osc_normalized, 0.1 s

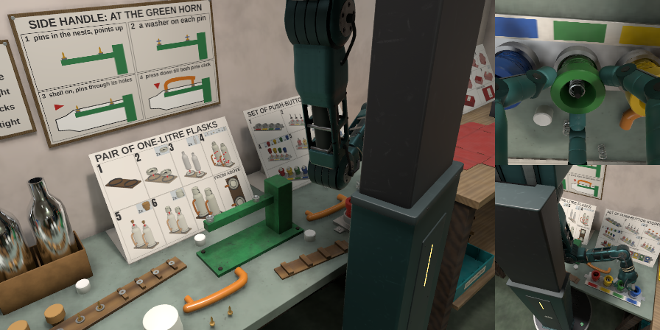R 63 -385 812, 0 0 -100, 61 80 0, 48, tips 0 -32 152, 28 16 152, -28 16 152. Base. Camera -327 627 1391, 63 -64 -44, -73 -68 -5

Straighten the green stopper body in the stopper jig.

[0.000, 0.000, -0.003, 0.000, 0.000, 0.000, 0.36, 0.000, -0.040, 0.010, 0.041, 0.026, 0.016, -0.042, 0.024, 0.017, 0.000, 0.000, 0.000]
